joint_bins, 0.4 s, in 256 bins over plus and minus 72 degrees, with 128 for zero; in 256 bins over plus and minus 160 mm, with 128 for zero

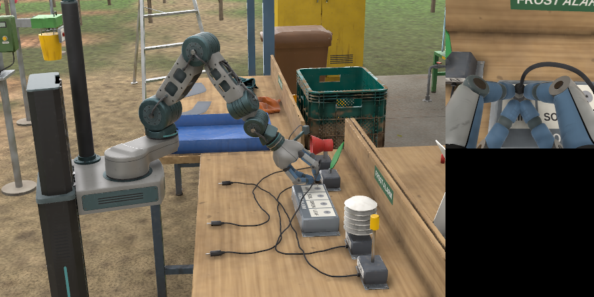R joints -37 75 29 121 -16 -11 112, 637 -134 88, 66 -18 -73, -67 -58 -46, 12, tips 0 -21 156, 19 0 156, 0 11 152, -10 0 152. Torso joints 586. Base. Camera -72 -1852 847, 22 92 -33, 97 -25 -4

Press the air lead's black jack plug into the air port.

128 128 131 128 128 125 127 0 128 128 128 128 128 128 128 128 128 128 128 128 128 128 128 128
